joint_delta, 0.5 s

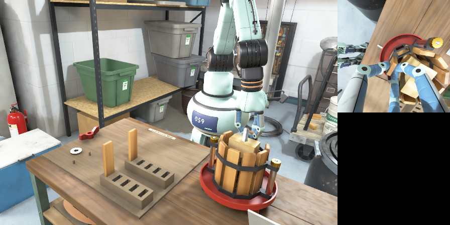R joints -35 28 96 9 51 32, 408 330 189, -7 14 -99, 100 -3 -8, 6, tips 0 -17 146, 6 6 144, -5 6 145. Torso joints 320. Base. Camera 1121 528 549, -74 -54 -39, -60 80 4

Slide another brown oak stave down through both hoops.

R501504502502495498502t500498500i502501500m498501500 B500500500
